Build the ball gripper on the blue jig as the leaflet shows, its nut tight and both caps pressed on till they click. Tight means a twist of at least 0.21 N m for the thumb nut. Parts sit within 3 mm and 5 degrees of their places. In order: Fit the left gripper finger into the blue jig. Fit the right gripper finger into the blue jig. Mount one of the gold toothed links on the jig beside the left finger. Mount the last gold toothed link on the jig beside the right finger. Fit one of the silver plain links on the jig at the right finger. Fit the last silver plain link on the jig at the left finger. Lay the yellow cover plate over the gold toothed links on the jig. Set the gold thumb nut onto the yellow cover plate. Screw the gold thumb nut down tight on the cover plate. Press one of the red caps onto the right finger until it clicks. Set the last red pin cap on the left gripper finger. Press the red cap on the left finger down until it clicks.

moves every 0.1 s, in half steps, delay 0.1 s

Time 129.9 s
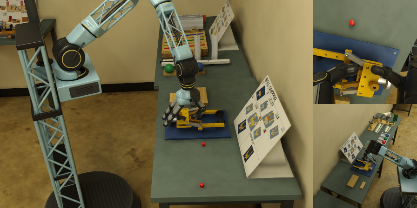C531 R522756630499600500402499483027t500474658i530618663m500524660r470618663e479604704

R550536414499448497500i500505496r500505496
R546534421499454497500i500509492
R538532431499460497500i500509492
R530524449499470497500i500505496
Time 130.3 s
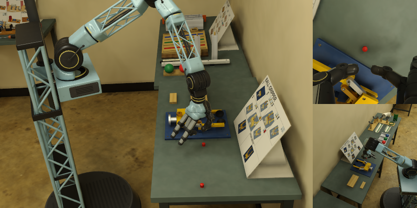C531 R532764612499600500415499448027t500474658i530622659m500524660r470625657e489614687

R520516467501480498500
R510508484501490498500
hold
R499500502
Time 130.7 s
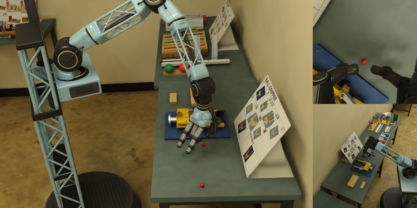C531 R536767606499600500422500437027t500474658i530625657m500524660r470625657e493618679

hold
R500502500
R499516502
R499532504
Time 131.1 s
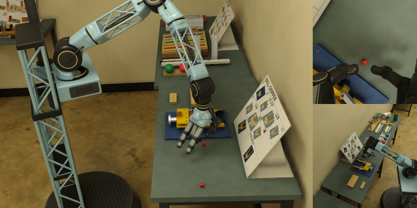C531 R536767606500600500422500437027t500474658i530625657m500524660r470625657e493618679

R499540504
R497538501
R497530501
R499522502
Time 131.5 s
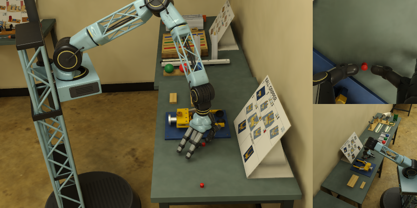C531 R536776607500600500422500437027t500474658i530625657m500524660r470625657e495622677

hold
R498506499m500501501
hold
Rt500499501
Rt500501501m500500502
Rt500504500m500496501
hold
